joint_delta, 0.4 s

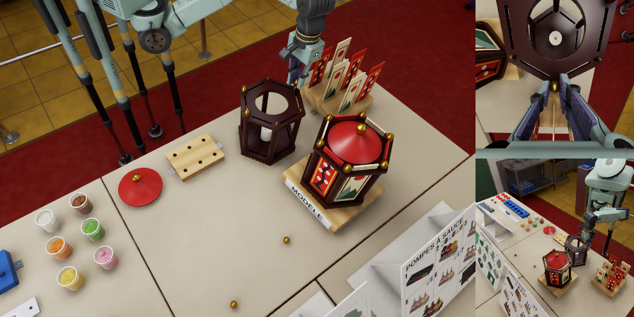R joints -49 117 79 77 65 106 75, 762 50 234, 0 0 -100, -94 33 0, 17. Torso joints 584. Base. Camera 1018 -648 902, -30 46 -84, 82 57 2

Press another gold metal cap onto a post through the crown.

R497494502511502493495483 B500500500
